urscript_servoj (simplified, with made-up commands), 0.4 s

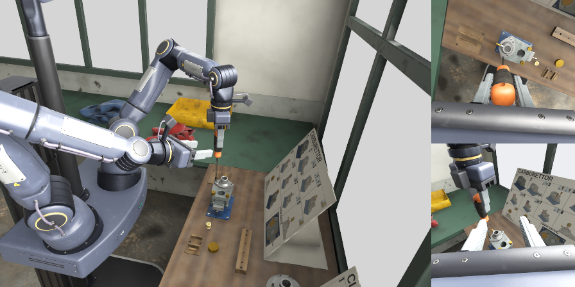R joints -38 1 -13 131 107 22 44, 400 23 313, 55 78 -30, 82 -57 0, 54. L joints 34 28 70 93 138 -91 -122, 427 180 258, 0 0 -100, 29 -96 0, 33. Torso joints 455. Base. Camera 564 -691 757, -14 85 -50, 98 20 5
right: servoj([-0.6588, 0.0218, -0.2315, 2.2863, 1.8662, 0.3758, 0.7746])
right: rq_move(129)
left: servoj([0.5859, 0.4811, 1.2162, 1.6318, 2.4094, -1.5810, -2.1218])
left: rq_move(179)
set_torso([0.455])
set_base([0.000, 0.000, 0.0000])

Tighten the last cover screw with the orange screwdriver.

left: servoj([0.4768, 0.3822, 1.0029, 1.6328, 2.5178, -1.5127, -1.2416])
left: rq_move(255)
set_base([0.000, 0.000, -0.0002])
